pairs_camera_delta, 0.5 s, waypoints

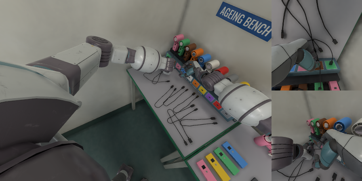R 323 -144 840, -59 5 81, 48 -78 40, 20, tips 24 30 133, 25 87 135, 9 55 94. L 292 -230 997, 46 -62 63, -1 -71 -70, 0, tips 22 -49 151, 24 -71 155, 9 -55 77. Base. Camera 743, 0 -57 -82

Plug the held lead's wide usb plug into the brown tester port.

R: position x=+3 y=-1 z=-4 rotation rx=+0.1 ry=+0.8 rz=+0.2 grip=-1 thumb thumb_x=+1 thumb_y=+0 thumb_z=+0 index index_x=+0 index_y=+0 index_z=+0 middle middle_x=+0 middle_y=-2 middle_z=-5 | L: position x=-1 y=-6 z=+8 rotation rx=-1.3 ry=-1.4 rz=-0.8 thumb thumb_x=+1 thumb_y=-12 thumb_z=-4 index index_x=+3 index_y=+18 index_z=-7 middle middle_x=+0 middle_y=+0 middle_z=+1 | base forward=+0 left=+0 turn_left=+0.0
